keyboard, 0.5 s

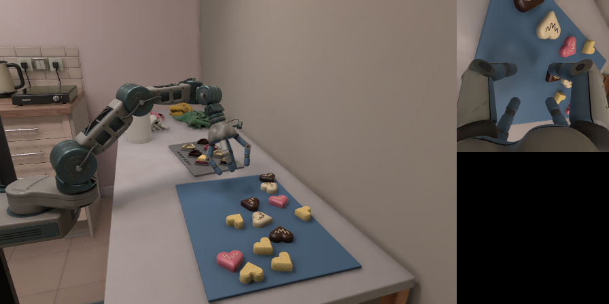R 20 417 963, 32 88 -34, -9 -33 -94, 79, tips 0 -49 157, 49 0 157, 0 49 157, -49 0 157. Base. Camera 517, 0 35 94, 100 -1 0

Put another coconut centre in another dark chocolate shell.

> a5 f2 s138 i1 e20 j1
